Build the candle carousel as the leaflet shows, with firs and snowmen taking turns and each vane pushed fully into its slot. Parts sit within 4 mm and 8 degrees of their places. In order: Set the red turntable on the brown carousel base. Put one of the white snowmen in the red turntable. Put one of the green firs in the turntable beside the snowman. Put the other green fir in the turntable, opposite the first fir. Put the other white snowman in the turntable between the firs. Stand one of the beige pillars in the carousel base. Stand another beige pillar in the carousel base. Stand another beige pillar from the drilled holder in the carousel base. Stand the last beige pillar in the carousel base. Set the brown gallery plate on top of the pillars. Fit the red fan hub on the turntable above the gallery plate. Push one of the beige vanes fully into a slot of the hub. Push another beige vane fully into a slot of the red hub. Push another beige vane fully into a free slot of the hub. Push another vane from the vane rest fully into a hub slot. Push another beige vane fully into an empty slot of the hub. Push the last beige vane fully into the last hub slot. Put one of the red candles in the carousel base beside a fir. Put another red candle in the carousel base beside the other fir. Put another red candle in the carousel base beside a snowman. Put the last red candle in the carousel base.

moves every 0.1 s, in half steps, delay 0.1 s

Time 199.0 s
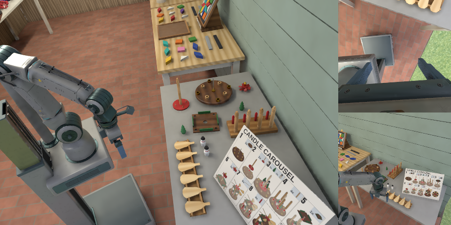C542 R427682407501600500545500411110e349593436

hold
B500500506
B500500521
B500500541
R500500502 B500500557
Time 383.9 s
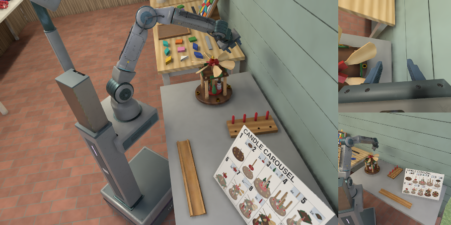C542 R571682569543575549581444514058e459610537

hold
hold
hold
hold
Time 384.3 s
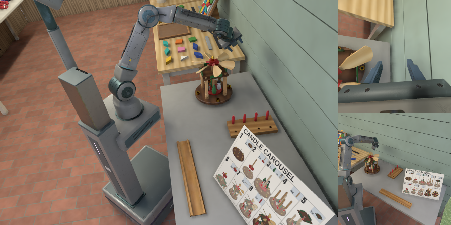C542 R572681571544575550581444514058e462610541

hold
hold
R497500488500506504500
R493502471500514511500
R491512441502524516500
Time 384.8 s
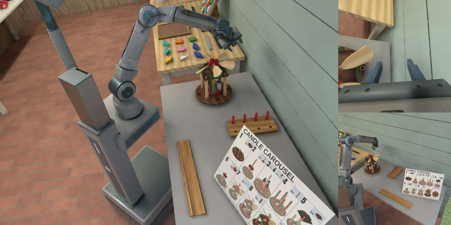C542 R572682570543576549582444513058e462610541

R489528416502528521500
R490540399504530521500
R490546395505530519500
R491552396505528519500
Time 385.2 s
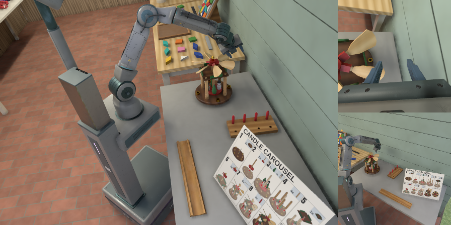C542 R570686554542580542589455496058e462609538

R493556396507528518476e529514484
R494558399508528517500
R493558403508526517500
R491560402508524517500
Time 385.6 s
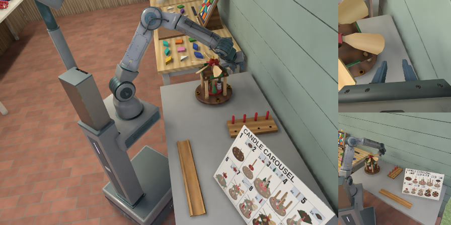C542 R568697533540583538591468475034e468612534

R493564403511524516500
R494566405511526514500
R493566407512526512500
R495566408512526512500e548540460
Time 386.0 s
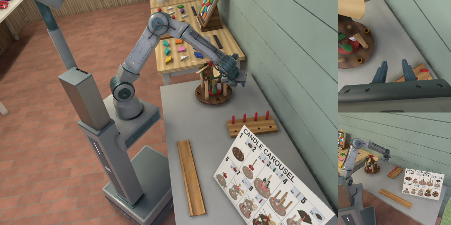C542 R566711513537585538588480457034e476617527

R495566408513524510500e549544458
R494566410515524511500
R494562414514524508500
R497550433511520505500
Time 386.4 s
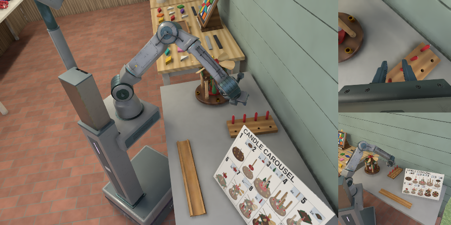C542 R565724494537584539580492441034e486626517

R498534455509512504500
R497518477505506502500
R500506491
hold
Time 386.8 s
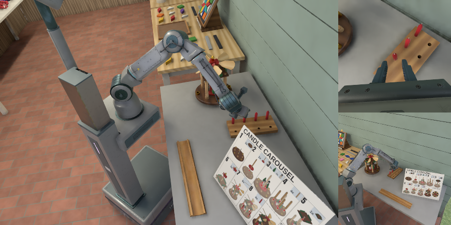C542 R564732484538583541574499433034e491632510

hold
R509516510
R516534518
R522548525
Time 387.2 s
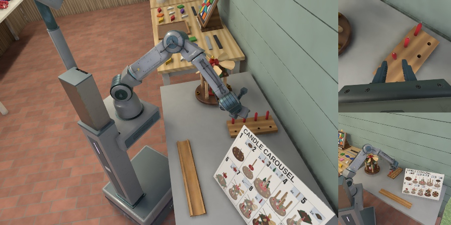C542 R565733484539583541574499433034e492632510

R522548525
R520542524
R516536518
R510522511
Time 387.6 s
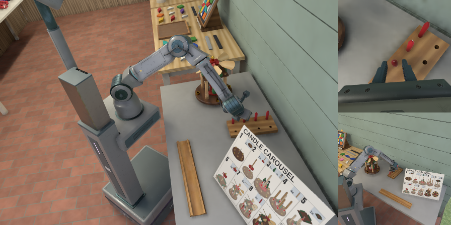C542 R569743489538583541574499433034e496638511

hold
hold
hold
hold
R498498499500500500466
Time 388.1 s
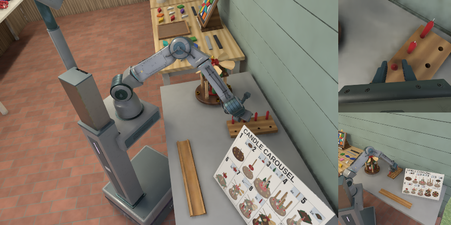C542 R570746491538583541574499433034e497641511

hold
R500500500
hold
R500498500
R500484500e496494509
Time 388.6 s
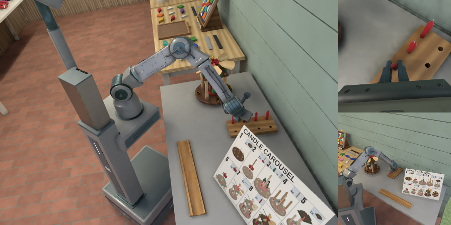C542 R570746491538583541574499433012e497640511

R500468500
R500452504
R498442510500504500500
R494424528500510500500
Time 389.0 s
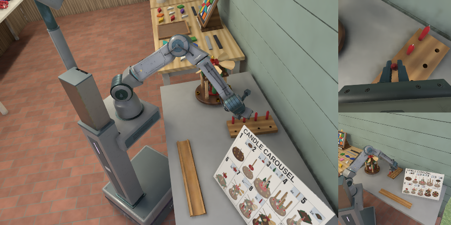C542 R570740491539583541574499433012e495637513

R490410548500514500500
R487404564500518500500e437428560
R485410570499522502500
R483416578499524502500
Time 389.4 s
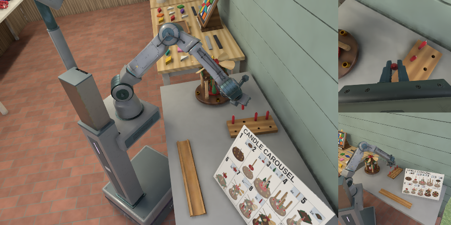C542 R569723499543582537567499426012e485624521

R483420582500526500500
R483422584500526500500
R484426587500526500500
R484428587500526500500
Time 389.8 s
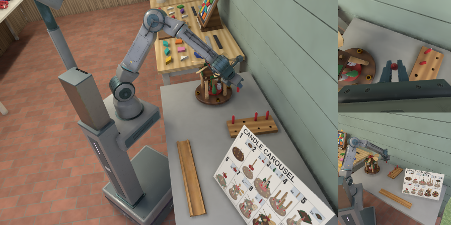C542 R565706516549582529552499415012e469612532

R482432590500528500500e423474556
R483434593500530500500
R481440597500530500500
R481446599500530500500
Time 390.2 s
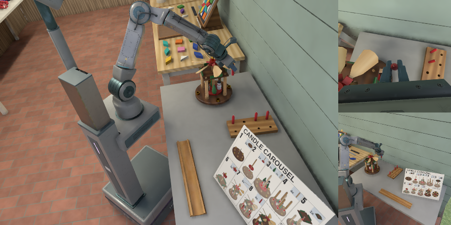C542 R562691534554582519535499406012e452606543

R480454600500532500500e439522589
R479464607500534500500e445540605
R478474610500534500500e447554610
R476486610500536500500e454566609
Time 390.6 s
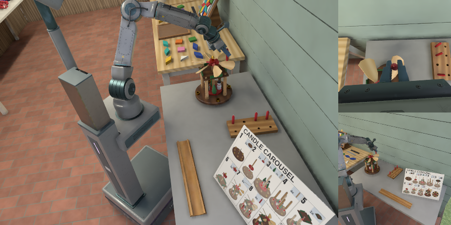C542 R558681555557582507513499401012e440609560

R474500609500536500500e460580605
R472518608500538500500
R472532603500538500500
R471546595500538500500
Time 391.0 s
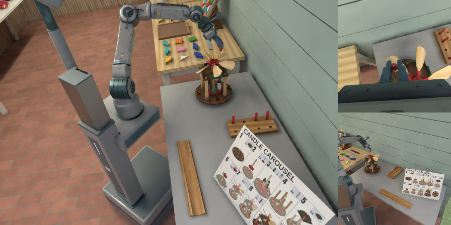C542 R552680578557582492488499401012e431625582

R468560587500540500500
R465578574500540500500
R463590558500540500500e491600551
R464600532502540501500e493594541
